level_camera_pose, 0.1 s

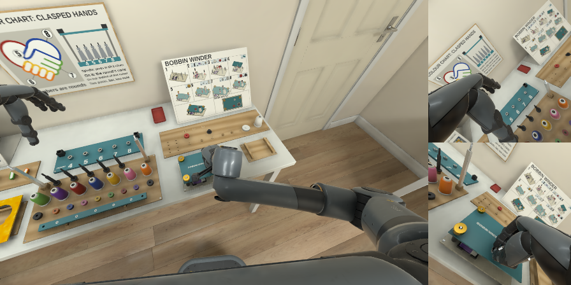R -15 575 332, 0 100 0, -33 0 94, 5, tips 17 35 123, 24 56 125, 6 56 125, -13 40 61. L -435 322 318, -1 100 0, 9 0 -100, 96, tips 17 13 122, 29 -106 123, 6 -107 125, -18 -107 121. Base. Head -5 52. Camera 645, 0 79 62, 100 0 0
R496644333500600500467500594005t500500500i500500500m500500500r500500500 L391580330499600500509500400096t500500500i500500500m500500500r500500500 B500500500 E500500

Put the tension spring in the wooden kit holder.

R496642333500600500467500594000t501507498i499495498m500496498r500500498 E499500
